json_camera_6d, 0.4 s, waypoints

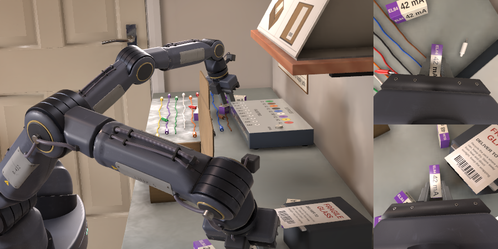R 113 210 976, 28 54 79, 93 5 -36, 26. L 146 -63 1971, 30 81 50, 72 15 -68, 25. Base. Camera 483, -5 -96 -26
{"right": {"position": [0.113, 0.210, 0.976], "rotation": [0.241, -0.838, 0.490, 0.930, 0.055, -0.363], "gripper": 0.026}, "left": {"position": [0.146, -0.063, 1.971], "rotation": [0.629, -0.565, 0.534, 0.716, 0.152, -0.682], "gripper": 0.025}, "base": [0.000, 0.000, 0.000]}

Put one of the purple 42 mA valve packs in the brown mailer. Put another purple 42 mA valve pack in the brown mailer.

{"right": {"position": [0.112, 0.204, 0.976], "rotation": [0.246, -0.835, 0.492, 0.929, 0.058, -0.367], "gripper": 0.023}, "left": {"position": [0.140, -0.072, 1.964], "rotation": [0.629, -0.565, 0.534, 0.716, 0.152, -0.682], "gripper": 0.023}, "base": [0.000, 0.000, 0.000]}
